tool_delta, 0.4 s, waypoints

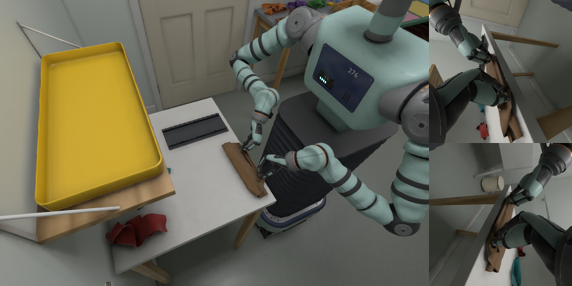R 136 689 491, -57 82 -9, 16 0 -99, 0, tips 13 34 105, 16 44 106, 5 40 106. L 194 689 370, -44 82 -36, 63 0 -78, 0, tips 13 -34 105, 18 -46 106, 4 -39 106. Base. Camera 709, 2 80 59, 100 -3 0

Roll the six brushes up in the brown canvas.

R502499500501494501500t502520492i500488495m499495497 L501501500500493500500t501483493i499510496m500506497
